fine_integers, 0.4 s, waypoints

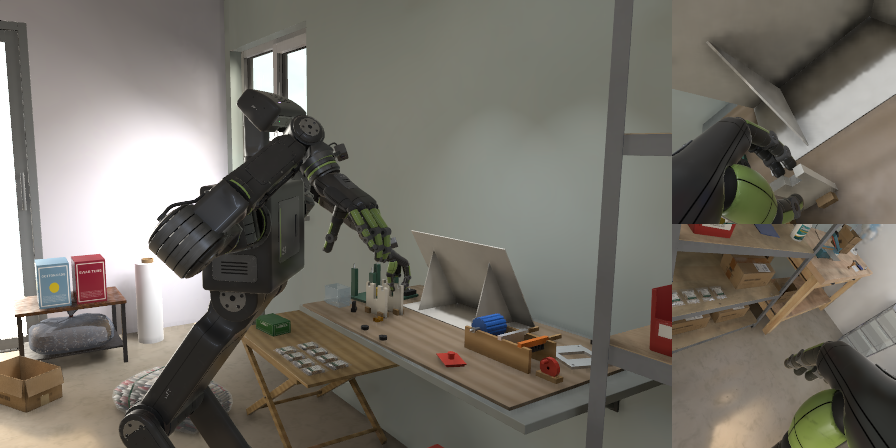R 326 -329 387, 0 0 -100, 94 -34 0, 96, tips 15 -12 123, 21 106 124, 4 106 125, -13 107 122, -28 104 102. L 299 547 100, 0 -1 -100, -71 -70 1, 24, tips 15 -28 124, 24 -66 126, 7 -66 125, -10 -41 66, -21 -39 59. Base. Camera 513 -1300 571, -22 97 -14, 97 22 0
32604,-32896,38660,-25691,-18024,31,9600,1494,-1206,12305,2111,10568,12423,395,10635,12532,-1254,10671,12162,-2815,10438,10222,29946,54726,10003,28909,-12089,76,2374,1526,-2767,12421,2387,-6631,12553,657,-6650,12544,-976,-4052,6611,-2122,-3906,5942,0,0,0

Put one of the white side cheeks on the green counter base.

32583,-32911,38660,-25687,-18020,26,9600,1492,-1200,12307,2112,10562,12425,393,10631,12533,-1256,10666,12164,-2816,10434,10224,29974,54800,9655,28928,-12092,87,1793,1526,-3267,12421,2386,-6031,12553,657,-6150,12544,-967,-4023,6570,-2070,-3911,5866,2,0,-5
